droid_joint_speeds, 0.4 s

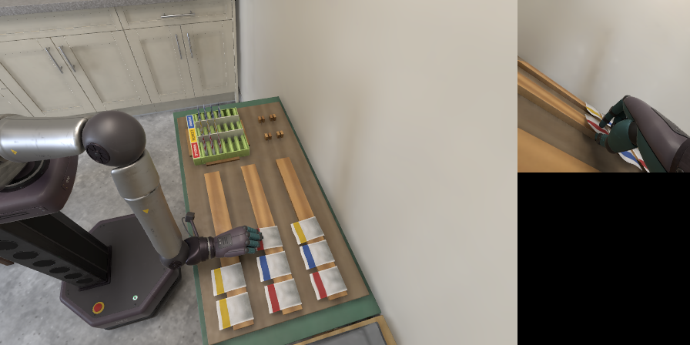R joints 26 76 -15 93 -30 -78 19, 611 -251 47, 69 -2 -72, 72 -2 69, 2, tips 15 35 125, 16 61 126, 6 44 74, -10 41 66, -21 39 59. Torso joints 710. Base. Camera 519 -515 808, 18 54 -82, 96 -26 3

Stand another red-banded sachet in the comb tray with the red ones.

[-0.01, -0.06, -0.01, 0.04, -0.01, 0.02, 0.01, 1.00, 0.003, 0.021, -0.009, 0.004, -0.021, -0.008, 0.000, -0.001, -0.007, 0.000, 0.000, -0.007, 0.001, 0.000, -0.009, 0.000, 0.000, 0.000, 0.000]
